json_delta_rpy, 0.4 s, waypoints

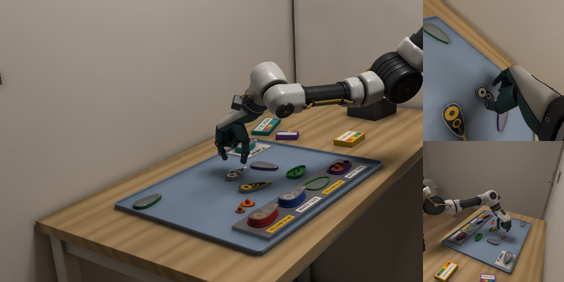R 488 -532 61, -1 0 -100, 38 -92 -1, 25, tips 15 19 125, 15 75 125, 7 43 75, -10 40 66, -22 39 60. Base. Camera 1170 617 546, -45 -84 -31, -86 50 -8

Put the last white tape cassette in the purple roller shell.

{"arm": {"position": {"x": 0.5, "y": -3.7, "z": -37.4}, "rotation": {"roll": -0.1, "pitch": -0.1, "yaw": 0.5}, "thumb": {"thumb_x": 0.1, "thumb_y": 0.3, "thumb_z": 0.2}, "index": {"index_x": -0.1, "index_y": 0.0, "index_z": 0.0}, "middle": {"middle_x": 0.0, "middle_y": 0.1, "middle_z": 0.2}, "ring": {"ring_x": 0.1, "ring_y": 0.1, "ring_z": 0.6}, "little": {"little_x": 0.4, "little_y": -0.7, "little_z": -0.4}}, "base": {"forward": -0.2, "left": 0.0, "turn_left": 0.0}}
